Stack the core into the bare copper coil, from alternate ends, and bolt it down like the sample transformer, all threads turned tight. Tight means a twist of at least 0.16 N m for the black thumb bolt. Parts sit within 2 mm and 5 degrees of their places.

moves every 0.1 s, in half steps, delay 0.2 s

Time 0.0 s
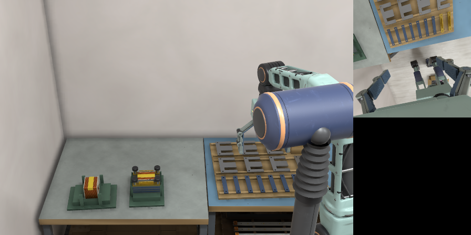C531 R569730576500600501600500506138e597644494

hold
B501501500
B502505500
B505511500
B507517500
B509521500
B511525501
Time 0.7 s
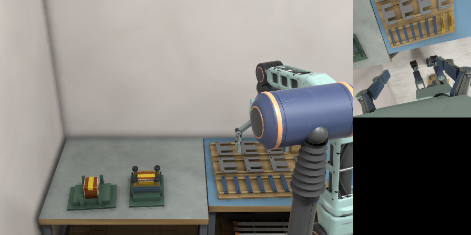C531 R566730577500600501600500506138e593644496

B513529501
B515532500
B516534500
B516535500
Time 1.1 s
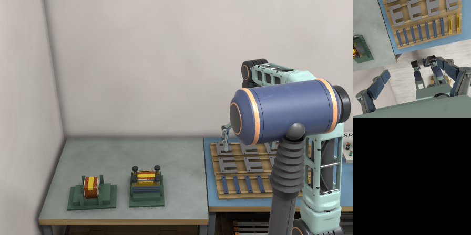C531 R554730582500600501600500506138e580644501

B516536501
B516536501
B515534500
B514532500
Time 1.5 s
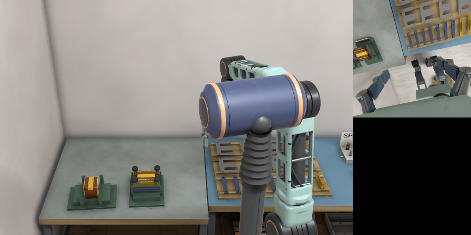C531 R538730588500600501600500506138e564644507

B513530501
B512527501
B510522500
B508518500
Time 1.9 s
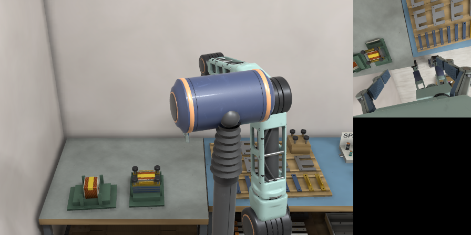C531 R523730593500600501600500506138e550644512

B506513500
B504508500
hold
hold
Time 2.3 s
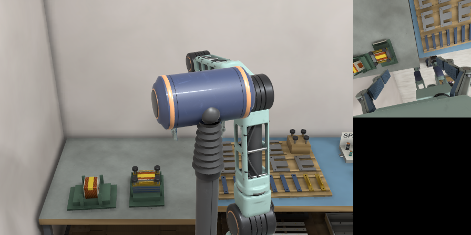C531 R516730596500600501600500506138e544644514

hold
R500496500
R500482500e500482500
R500466500e500464500
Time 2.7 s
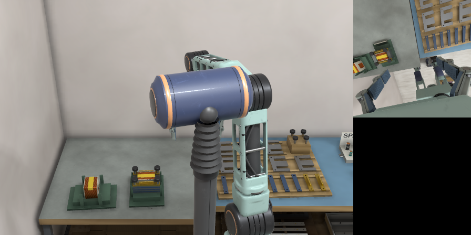C531 R516730596500600501600500506138e544644514

R500454500e500456500
R500448500e500458500
R500450500e500458500
R500458500e500458500
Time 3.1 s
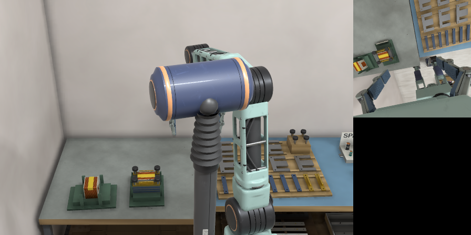C531 R516721596500600501600500506138e544636514

R500462500e499460502
R500462500e499460502
R500468500e499460502
R500482500e499470502
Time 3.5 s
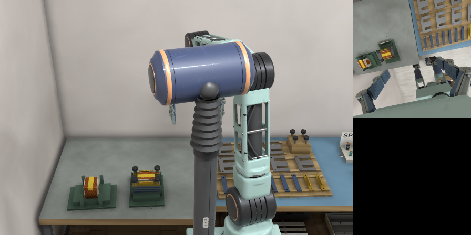C531 R516711596500600501600500506138e544626514

hold
hold
hold
hold
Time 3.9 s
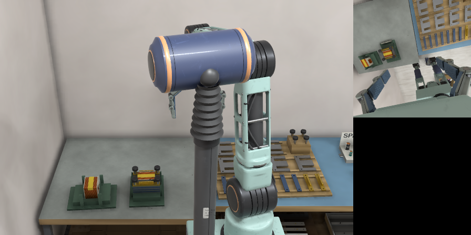C531 R516708596500600501600500506138e544623514

R500500500500498500500
R504510508500492500500
R509522516500482500494
R517536528500468500500
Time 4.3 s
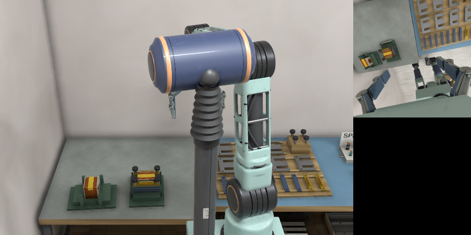C531 R516709597500600501600500509138e543623515

R524548539500456500488
R527560547500446500500
R531566550500440500494
R532568552502438501500
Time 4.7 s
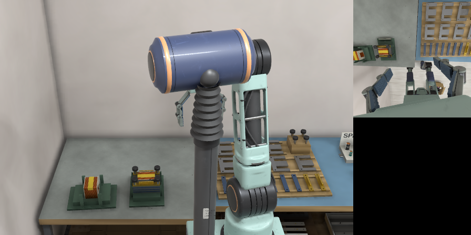C531 R521719604500600500592500540126e542625523

R534568553502436501494
R534570553502436501500
R532568552502438501494
R532568552502438501500
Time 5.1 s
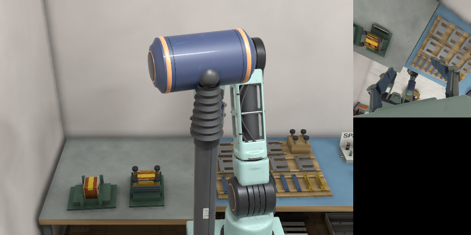C531 R528735616500600500562500578115e542630537

R532570552502438501494
R532578552503438499500
R529586549503442499500
R523588536500456500500
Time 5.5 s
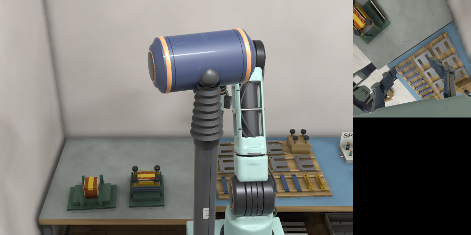C531 R535751628500600500520500598104e546638552

R513584522500472500500
R505562510503486499500
R501540503
R502520501
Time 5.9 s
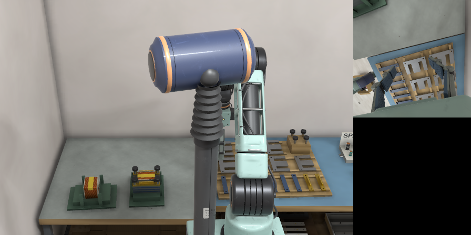C531 R538768634500600499495501600104e548647564

R500506500502500501500
hold
hold
hold
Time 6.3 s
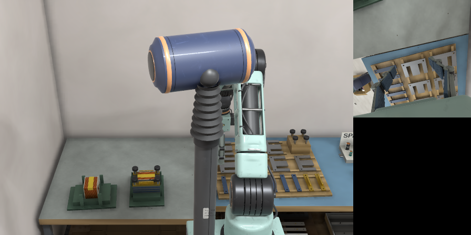C531 R538771634500600500495500600104e548648565

hold
R504510500
R508522501
R506530500
R502532501
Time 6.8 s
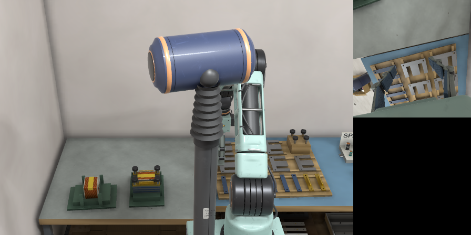C531 R539773634500600500495500600104e549649565

R500532500
R500532500
R500528500
R500522500
